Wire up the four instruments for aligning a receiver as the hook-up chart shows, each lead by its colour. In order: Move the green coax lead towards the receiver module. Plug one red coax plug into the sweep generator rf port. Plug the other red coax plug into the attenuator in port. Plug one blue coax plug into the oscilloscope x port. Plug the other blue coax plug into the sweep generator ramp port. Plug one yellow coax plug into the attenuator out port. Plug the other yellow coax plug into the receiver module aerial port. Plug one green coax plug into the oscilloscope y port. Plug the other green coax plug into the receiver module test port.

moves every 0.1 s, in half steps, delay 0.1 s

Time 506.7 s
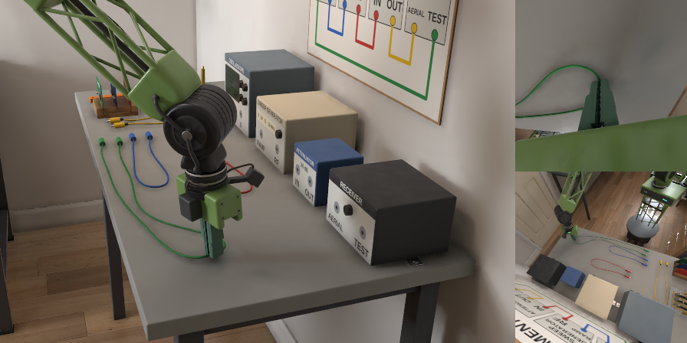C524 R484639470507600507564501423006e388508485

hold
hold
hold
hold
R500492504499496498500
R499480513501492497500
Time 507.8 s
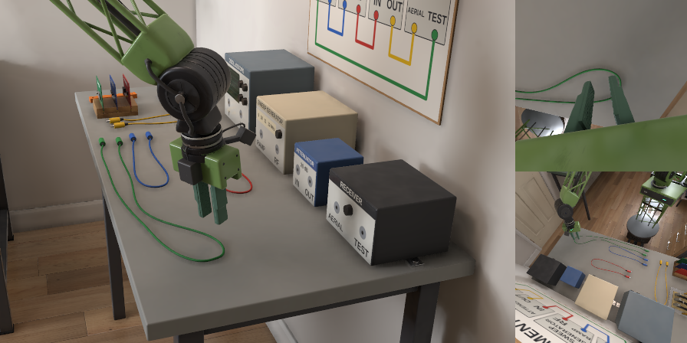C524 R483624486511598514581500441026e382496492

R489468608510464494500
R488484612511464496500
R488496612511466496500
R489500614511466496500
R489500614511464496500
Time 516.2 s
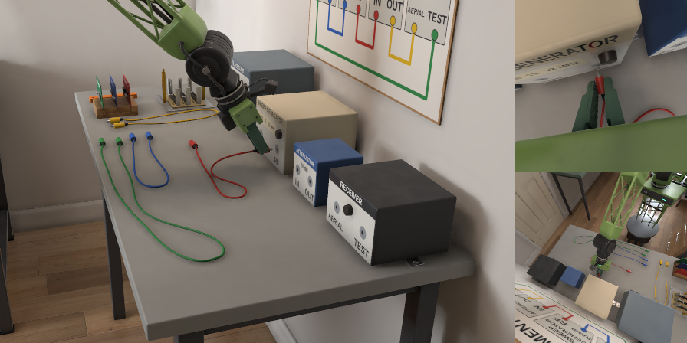C524 R506629563546587517534500406012e386504538

R510498503
R510502503
R510500505
R512500504
R515500505
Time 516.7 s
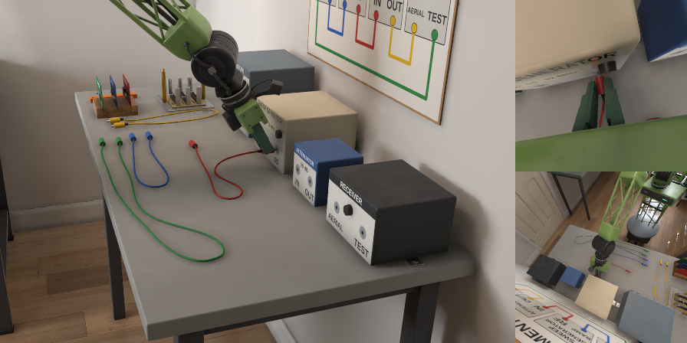C524 R508629564546587517534500406012e388506538

R516500507
R518500508
R520500507
hold
hold
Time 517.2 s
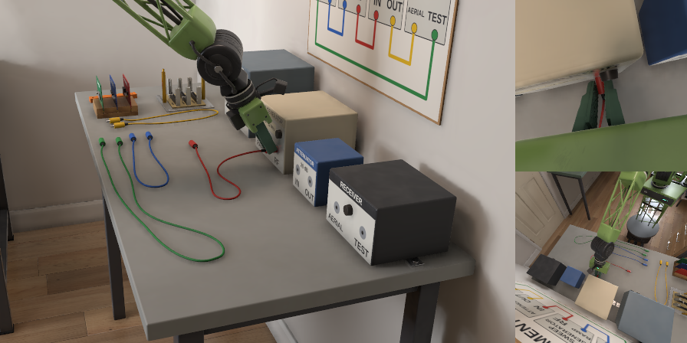C524 R510629564544588517535500406012e388507539

R507500502
R503500501
R500500500
R497500499
hold
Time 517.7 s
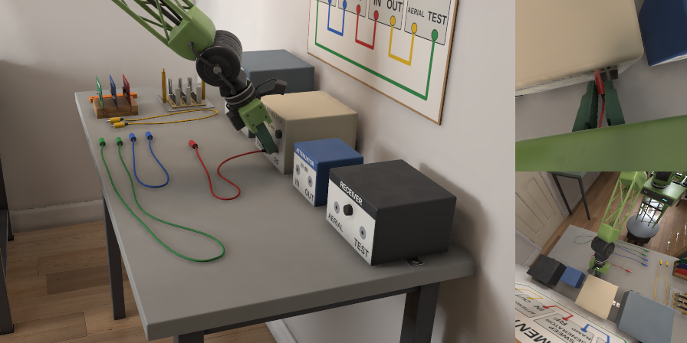C524 R510629564546587517534500406012e388506539

R496500500
hold
hold
R500500500500500500500
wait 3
R499500498500500500513
hold
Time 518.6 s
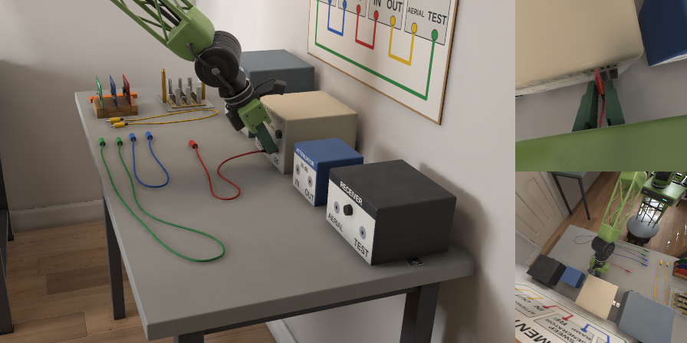C524 R510629564547587517534500406012e388506539

hold
hold
R496494500
R486484497499500503500
R474474495499496503500
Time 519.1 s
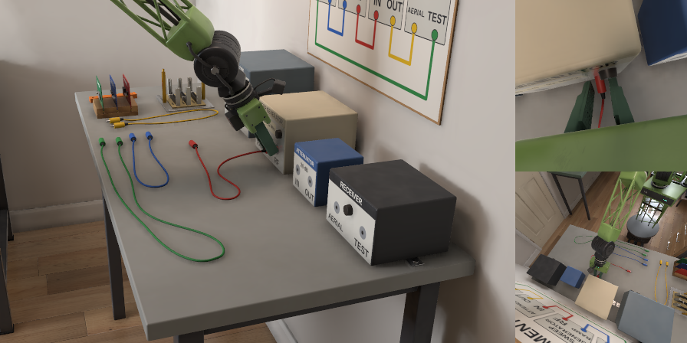C524 R509628564546587517534500406025e387505538

R467474494500482500500
R461478494500472500500
R458480493500466500500
R455482496500462500500
R458486497500462500500
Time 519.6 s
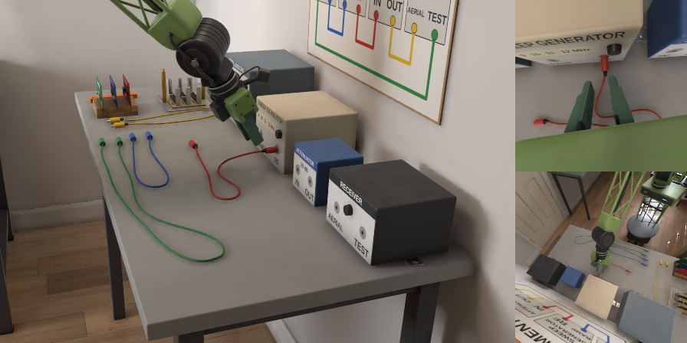C524 R498622562541587527556499417025e382496533

R456486502501462502500
R456490509501462502500
R456494515500462500500
R460496524500462500500
R462496530501462502500
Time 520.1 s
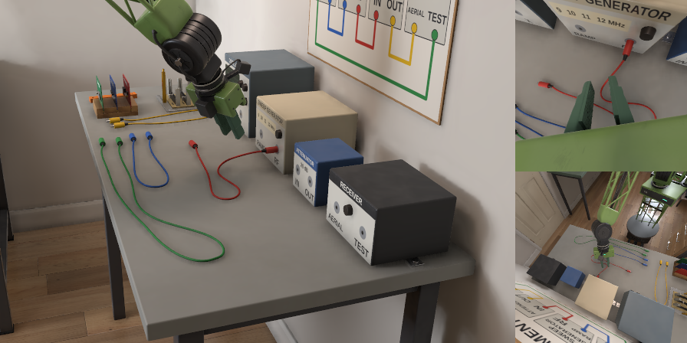C524 R486619566528587540583499445025e379491531

R466500533501462502500
R469502536500462500500
R472504539500462500500
R475506540501462502500
R475506540501462502500
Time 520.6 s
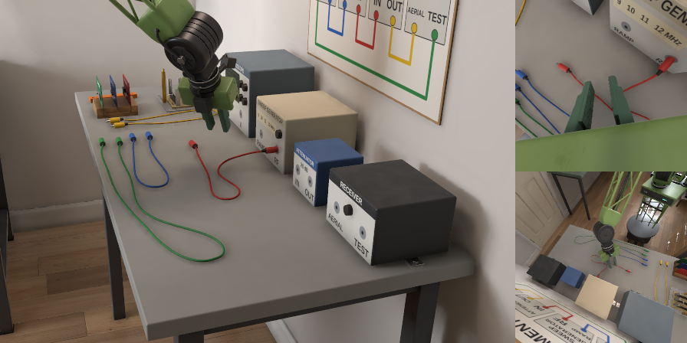C524 R479620575513587547596500473025e380493534

R475508540500462500500
R475508540502462499500
R474510538500462500500
R473512536500462500500
R472512537500462500500
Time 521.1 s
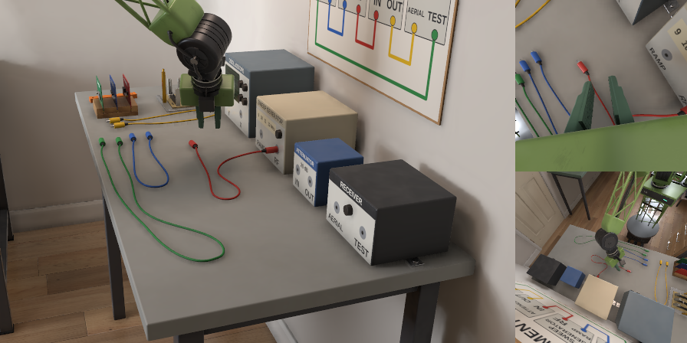C524 R472622586496587549600500508025e383498539

R470518533501462502500
R471518531501464502500
R474518525500468500500
R476516520500472500500
R478516515500480500500
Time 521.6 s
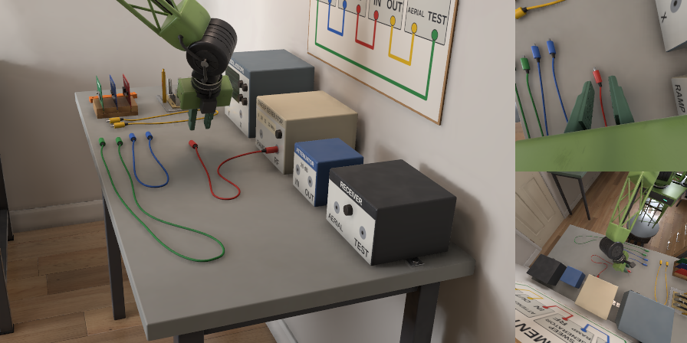C524 R465627593481587545592500539025e385503545

R481516512501488502500
R486510508
R493508505500498500500
hold
hold
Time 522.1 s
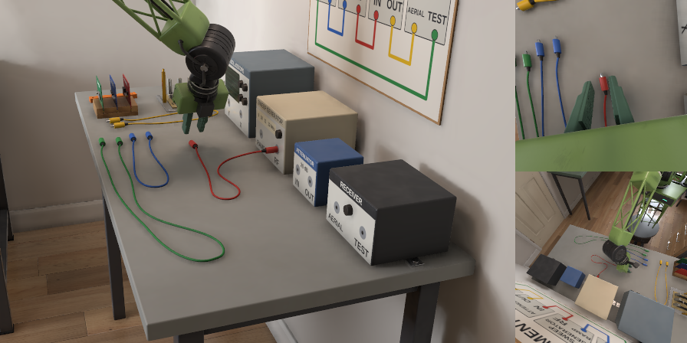C524 R462629595478587544590500544025e385505547

hold
R500508500500500500496
R500518500
R500528500
R500532500503500501500
R502532499
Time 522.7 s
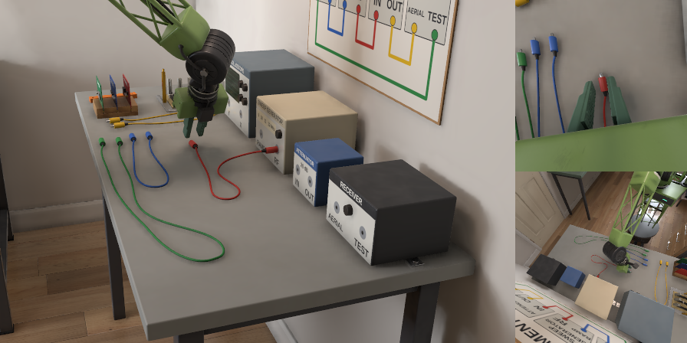C524 R462634595478587545590500544021e387508547

R501528497
R500516500
R500508500
hold
R500500500500500500478
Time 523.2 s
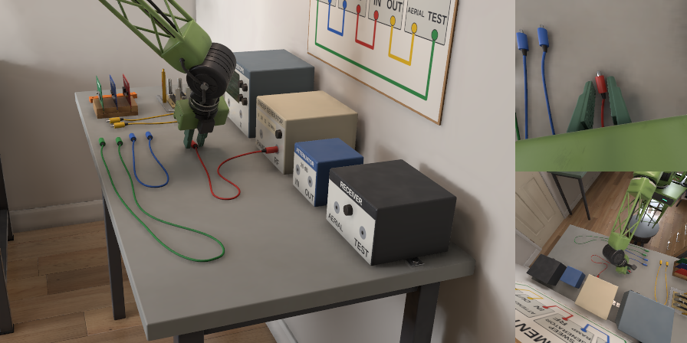C524 R462639595478586545590500544021e389510548

R500500500
hold
hold
hold
hold
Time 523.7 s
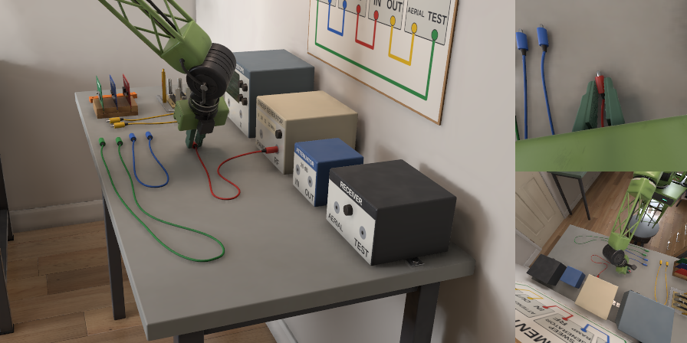C524 R462639595478586545590500544012e389510548

hold
hold
R501484497499504498500
R505468496499508498500
R509448490500518500500
R514444486501528502500
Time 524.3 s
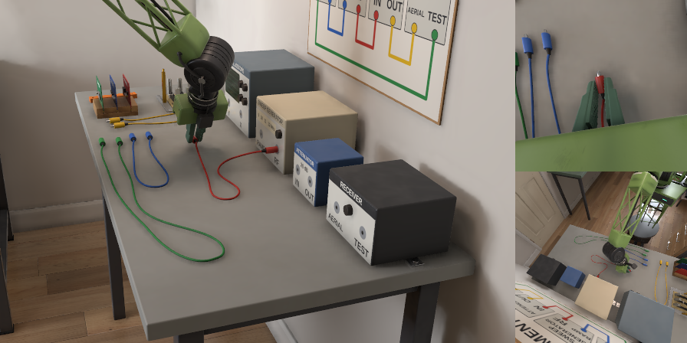C524 R463631593482587547594500535012e386506546

R518436480500534500500
R521436477500536500500
R525446466500538500500
R529456454500538500500
R532470444500538500500
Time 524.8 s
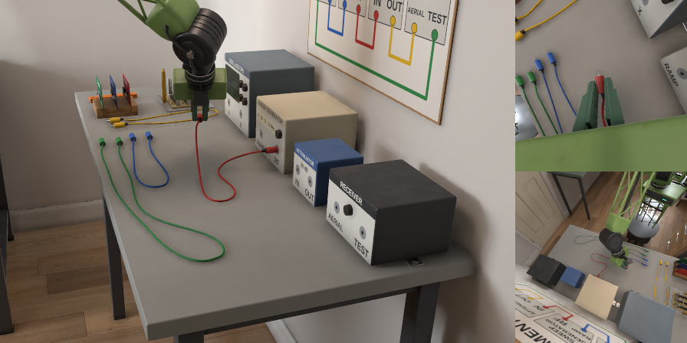C524 R469618586497587550600500505012e379493539

R532480440500536500500
R532490438499536498500
R530496434499538498500
R530502434498538501500
R532504434498536501500
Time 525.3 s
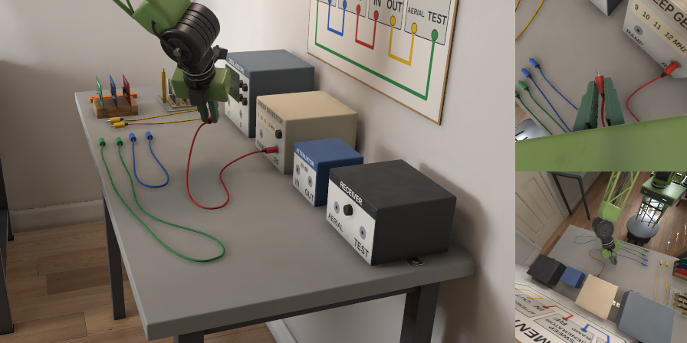C524 R477615569514587548596500471012e377489529

R533506436500536500500
R532508434500538500500
R532508434500538500500
R533508437499536498500
R539512440497536499500
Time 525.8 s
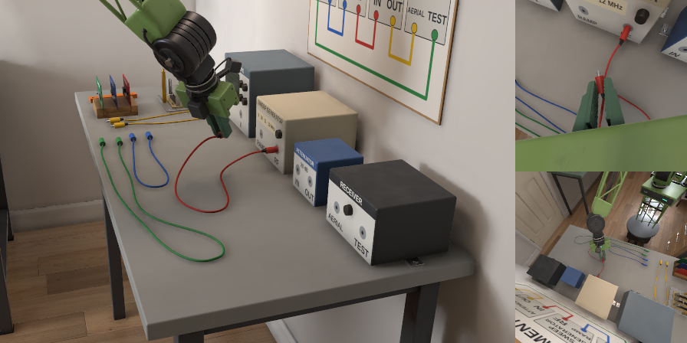C524 R486617552530587540581500441012e378489522

R544516442498538501500
R549520450500538500500
R554522457500536500500
R558526466500536500500
R561528474499538498500
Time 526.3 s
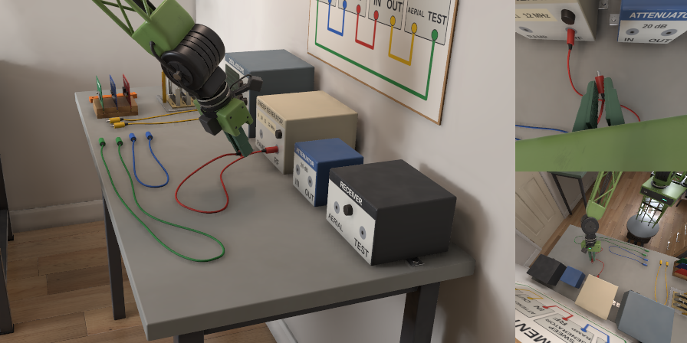C524 R499622539540587528556501417012e383495519

R556528484499534498500
R551524493497530499500
R542522498498522501500
R533518502500514500500
R522512500
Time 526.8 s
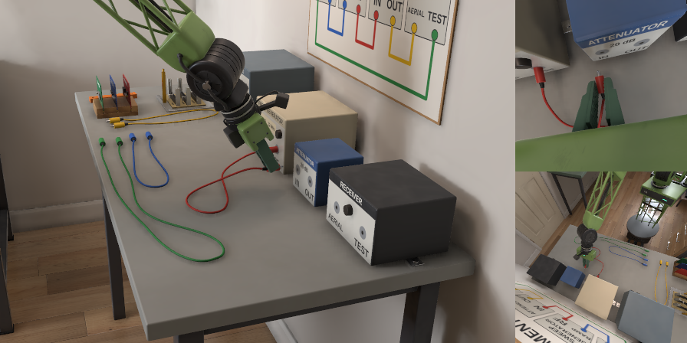C524 R512629536546587517534500406012e389505522

R512504502
R504500500
hold
hold
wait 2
R504500500
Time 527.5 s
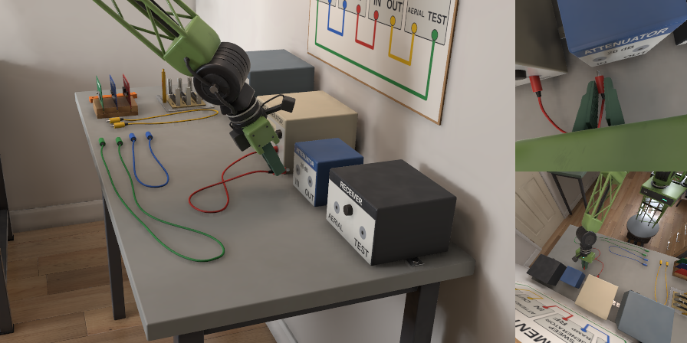C524 R513629536546587517534500406012e390507522

R508500499
R512500497
R511500496
R508500499
R509500501
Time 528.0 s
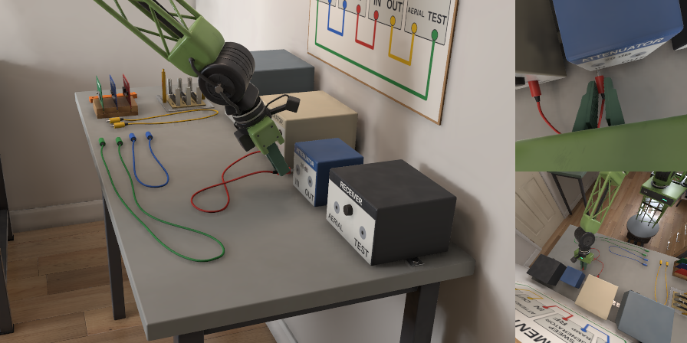C524 R516629536546587517535500406012e391509521

R510500503
R512500502
R510500505
R510498505
R513498506
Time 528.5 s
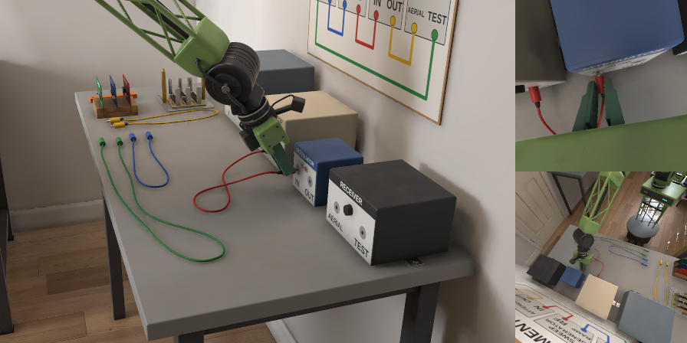C524 R518629536546587517534500406012e392511522

R516498507
R517498506
R520498507
hold
hold
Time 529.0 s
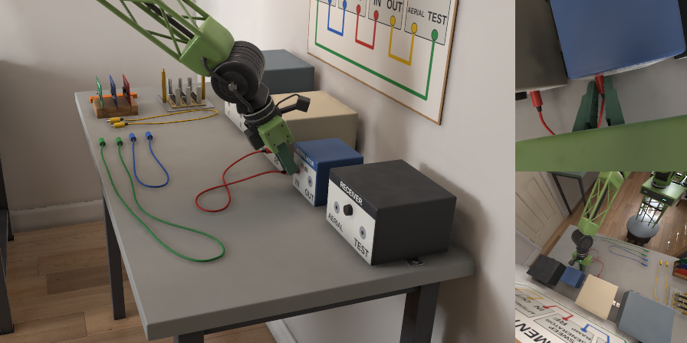C524 R520629537544588517535500406012e393513522

hold
R508500503
R503500501
R500500500
R497500499
hold
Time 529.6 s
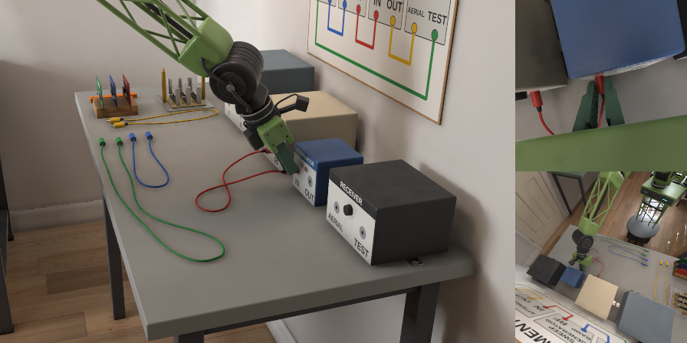C524 R520629537546587517534500406012e393512522

hold
R500500500
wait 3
R500500500500500500514
hold
hold
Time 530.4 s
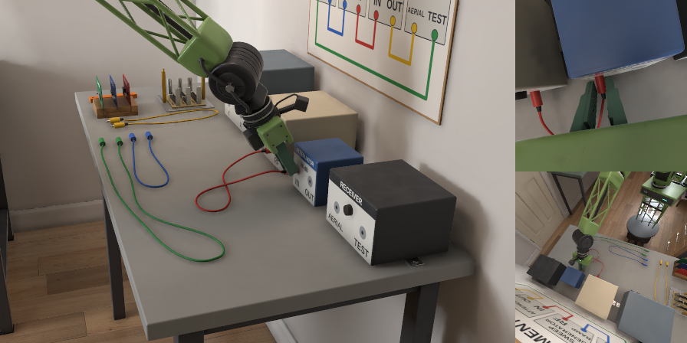C524 R520629537546587517535500406026e393512522

hold
R496494500
R487482501
R474468504500496500500
R453458516500482500500
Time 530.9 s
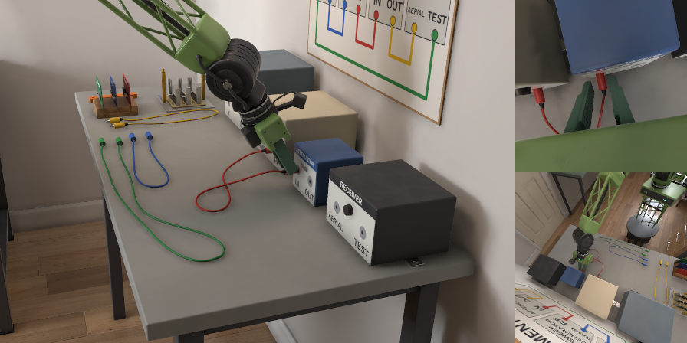C524 R516625538546587518537500407026e391508522

R437458531500470500500
R430468545500464500500
R428484556500460500500
R427496561500460500500
R428498563501462502500
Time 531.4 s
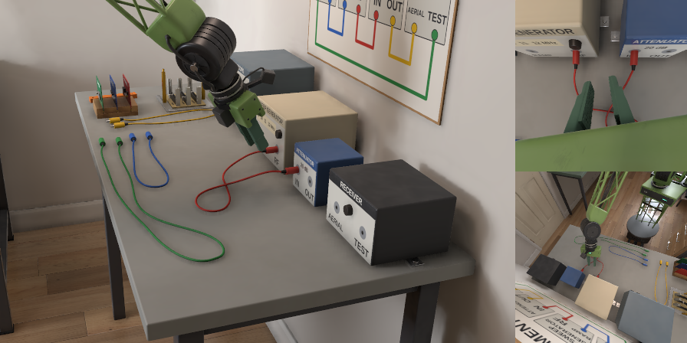C524 R499619550539587531563499423026e382494524

R431502564501462502500
R431504566503460501500
R431504566502460499500
R431504564500460500500
R429504565501460502500
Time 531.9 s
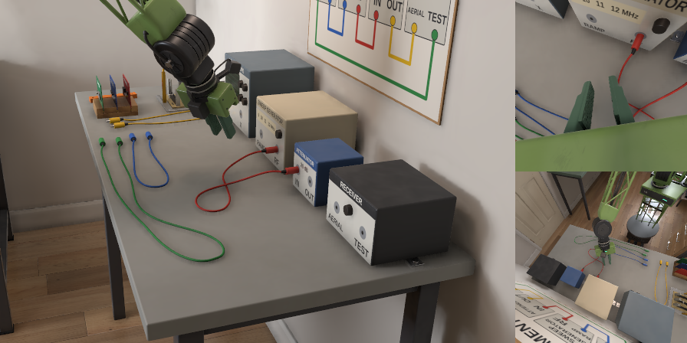C524 R480620567526587543586499450026e377489530

R431504564501462502500
R430504562501462502500
R431504564500462500500
R430506562500460500500
R430504562501460502500
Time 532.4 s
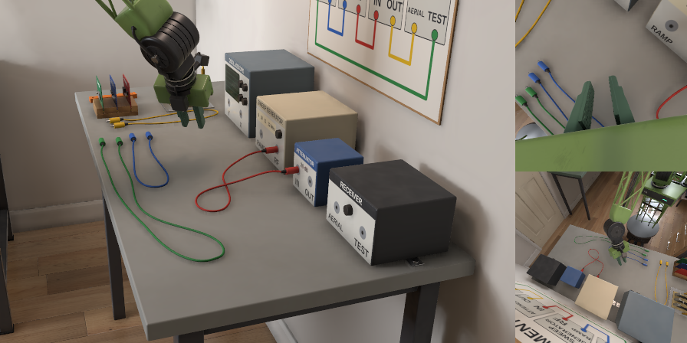C524 R460621586507587549599499487026e374486538

R430506562501462502500
R430510562501462502500
R430514562500462500500
R432518557500462500500
R439520552501466502500
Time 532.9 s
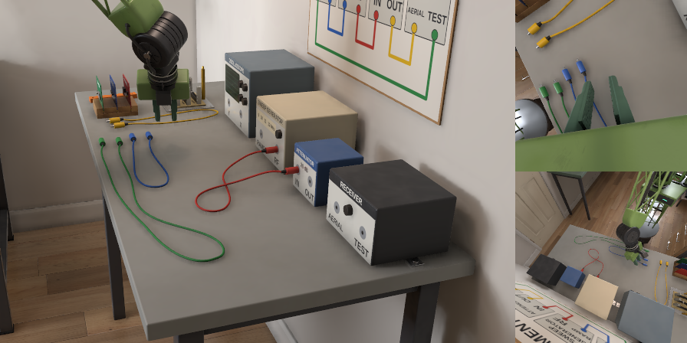C524 R441624602490587549598499522026e371485549

R452524541501472502500
R463524532500480500500
R474518521500488500500
R485512512
R493508505
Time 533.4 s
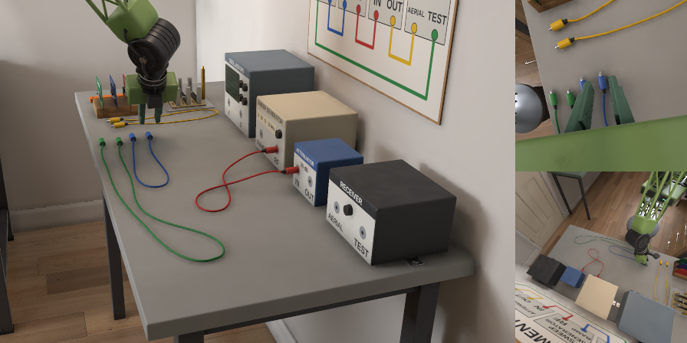C524 R434629608483587547594500534026e371488556

hold
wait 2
R501498497 B500500501
R505500490 B500500503
R509500479500502500500 B500500507
R514500469500504500500 B500500510
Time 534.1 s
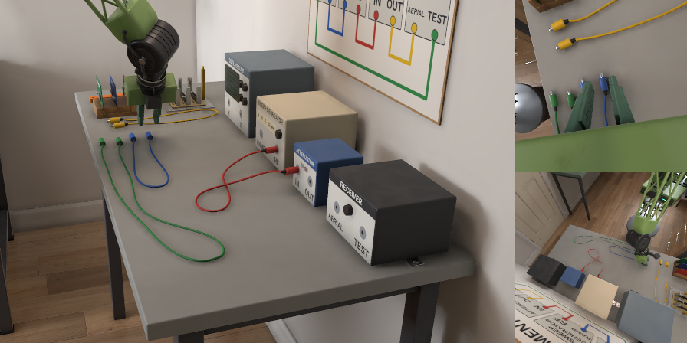C524 R434629608483586547594500534026e371488556

R517500461500506500500 B500500514
R521500451500508500500 B500500517
R524500446500508500500 B500500519
R526500440500508500500 B500500521
R527500438500508500500 B500500522
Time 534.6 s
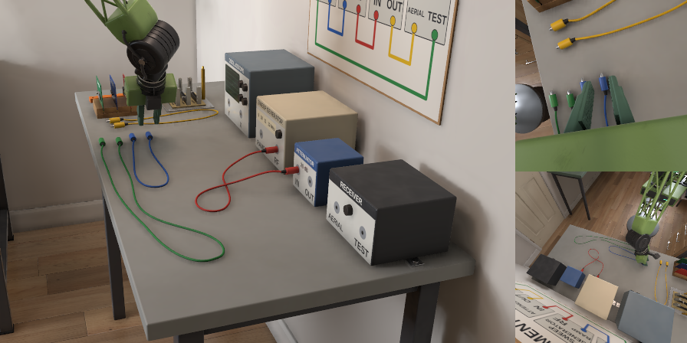C524 R434629608483586547594500534026e371488556

R527500438500508500500 B500500522
R526500440500508500500 B500500521
R526500445500508500500 B500500519
R521500451500508500500 B500500517
R518500458500506500500 B500500515
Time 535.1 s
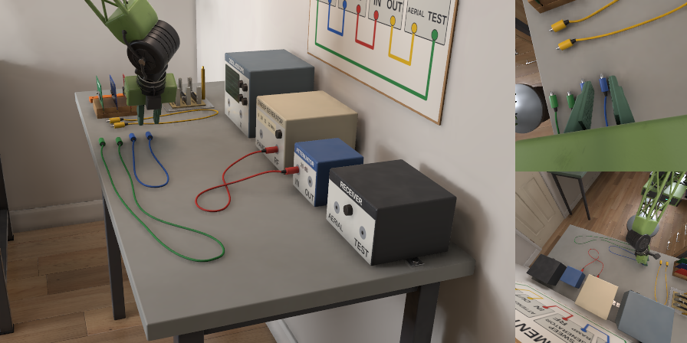C524 R434629609483586548594500534026e371488557

R514500469500504500500 B500500512
R509500479 B500500508
R505500490
hold
hold
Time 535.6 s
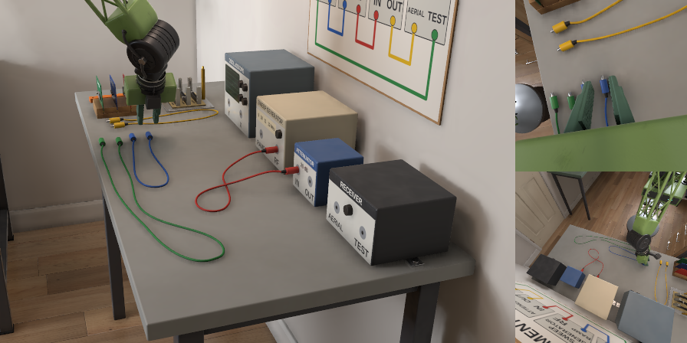C524 R434629609483586548594500535026e371488557

R500500500
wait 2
R500508500500500500496
R501518497
R500530496
R500534496
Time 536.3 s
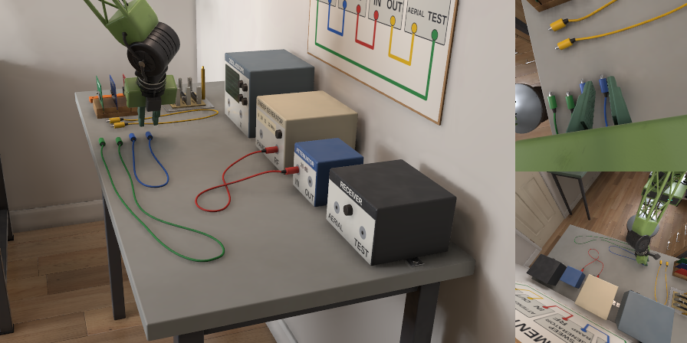C524 R434633608483586548594500535022e373490557

R499534498498502501500
R500526500
R500516500499500498500
R500508500
hold
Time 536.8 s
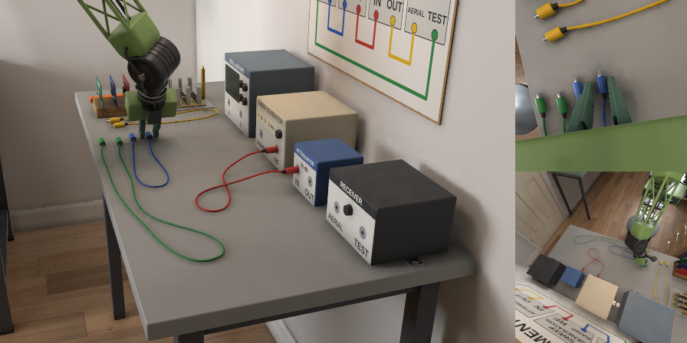C524 R434639608483587547594500534022e375493558

hold
R500500500500500500478
hold
hold
hold
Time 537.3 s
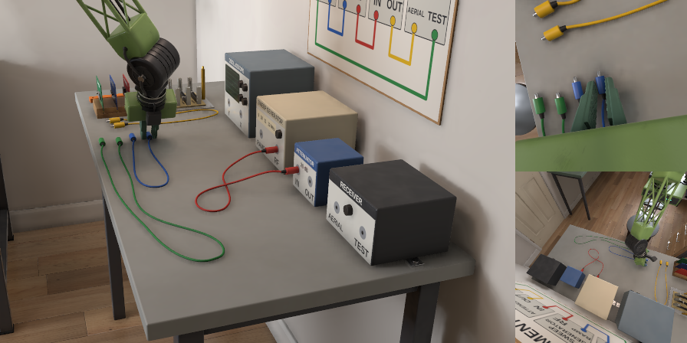C524 R434639608483587547594500534013e375493558

hold
hold
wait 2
R502486499500504500500
R504472500500508500500
R507458502500518500500
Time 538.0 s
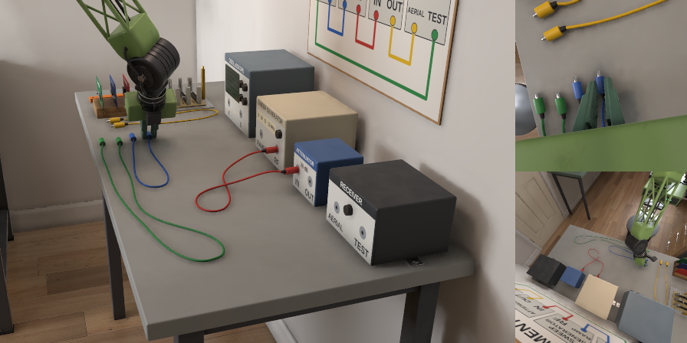C524 R434637608484587547595500532012e374491557

R510454505500530500500
R512452504500536500500
R514450503500538500500
R517452506500538500500
R522454506500538500500
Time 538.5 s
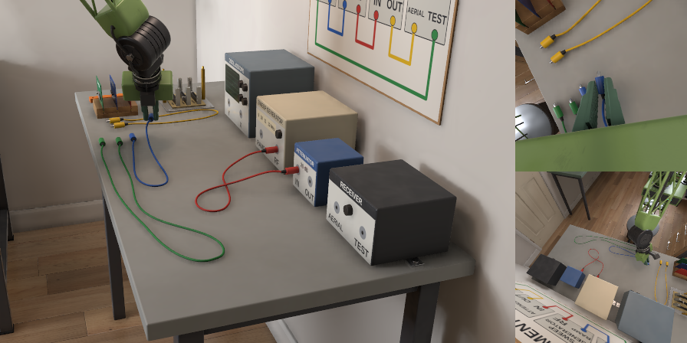C524 R437624609498587550600500504012e366480556

R532464509500538500500
R542472514500538500500
R547484516500536500500
R549494515500536500500
R549504515499538498500
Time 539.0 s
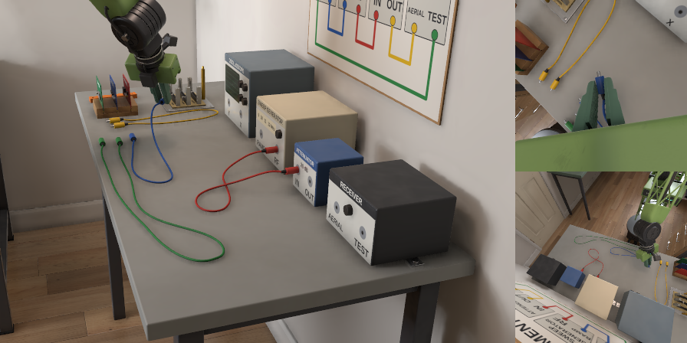C524 R448617612516587547594501467012e363478558

R550508517499538498500
R549514515500538500500
R551516514500538500500
R549516515499538498500
R546518514499538498500
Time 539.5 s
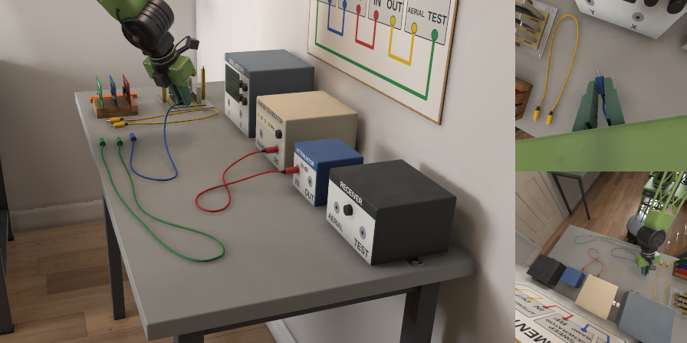C524 R462620616531587538577500436012e365483564

R545516510500536500500
R541516512500532500500
R537514511500530500500
R532514511500528500500
R531512507500526500500
